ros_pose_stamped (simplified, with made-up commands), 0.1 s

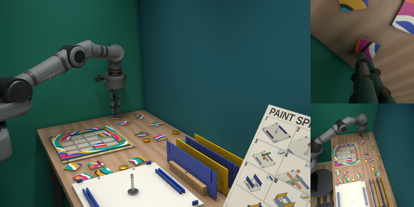R 661 346 42, 0 21 -98, 0 -98 -21, 9. Base. Camera 138 -1195 522, 42 87 -27, 89 -45 -5
pose: {position: {x: 0.6614, y: 0.3457, z: 0.0418}, orientation: {x: -0.994, y: -0.001, z: 0.001, w: 0.106}}
gripper: {position: 0.0088}
base: {forward: 0.0000, left: 0.0000, turn_left: 0.000}

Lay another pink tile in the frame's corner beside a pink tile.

pose: {position: {x: 0.6626, y: 0.3465, z: 0.0317}, orientation: {x: -0.994, y: -0.001, z: 0.001, w: 0.106}}
gripper: {position: 0.0094}
base: {forward: 0.0000, left: -0.0001, turn_left: 0.000}
